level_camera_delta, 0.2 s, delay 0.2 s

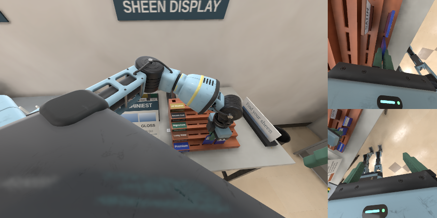R 363 245 43, 0 100 0, 84 0 -54, 110. L 233 486 263, 0 100 0, 9 0 -100, 5. Base. Head 33 47. Camera 589, 0 73 68, 100 0 0

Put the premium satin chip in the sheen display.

R500500500 L500507500500500500495 B500500500
